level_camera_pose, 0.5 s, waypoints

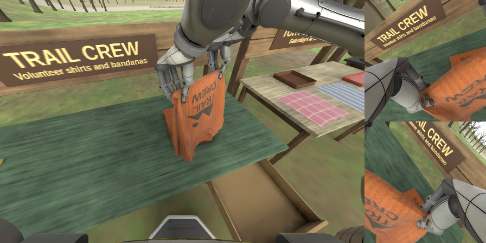R 126 212 453, 6 100 -6, -72 8 68, 6, tips 15 32 135, 25 53 135, 3 54 136, -11 51 131. L -11 211 309, 6 100 -6, 72 -9 -68, 4, tips 15 -31 135, 26 -52 135, 9 -53 136, -11 -52 131. Base. Head 0 46. Camera 1412, 0 72 69, 100 0 0
R531553363506600494428508568006t500500500i500500500m500500500r500500500 L497553327506600494572491432004t500500500i500500500m500500500r500500500 B500500500 E500500

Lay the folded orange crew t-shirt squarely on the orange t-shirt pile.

R540553358505600493441509580000t506546479i493477488m502487493r501496498 L500553329505600493559492420000t506453479i493520490m497513493r500504498 E500504
